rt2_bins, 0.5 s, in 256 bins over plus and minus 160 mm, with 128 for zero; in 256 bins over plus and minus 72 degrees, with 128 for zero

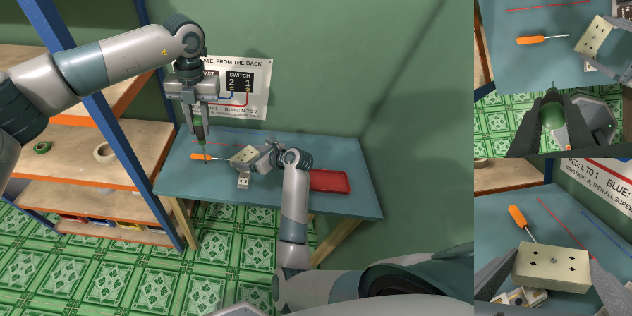R 660 -223 75, 72 37 -58, 46 -89 1, 109. L 622 -61 288, 0 0 -100, -38 -93 0, 29. Base. Head -17 49. Camera 130 -24 724, 62 -19 -76, -29 -96 0

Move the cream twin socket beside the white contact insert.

0 111 200 125 127 128 155 58 137 101 129 128 128 128 218 128 128 128 128 128
